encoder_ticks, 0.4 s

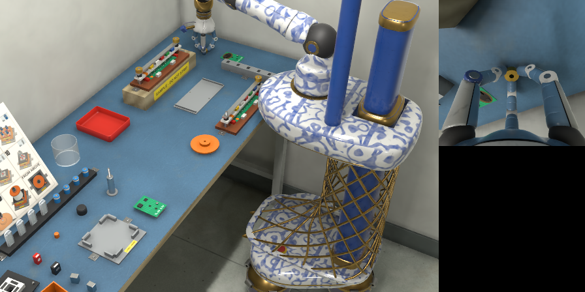R joints 7 77 -40 52 45 64 23, 629 -246 15, 0 0 -100, 43 -90 -1, 20, tips 0 -19 146, 15 9 146, -15 9 146. Torso joints 577. Base. Camera -456 1576 1275, 37 -67 -64, -87 -49 0
2130,2922,1591,2639,2556,2775,2307,20,0,-19,146,15,9,146,-15,9,146,577,0,0,2048

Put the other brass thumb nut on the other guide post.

2080,2848,1585,2776,2559,2738,2194,5,0,-8,142,3,2,139,-2,1,139,579,0,0,2048
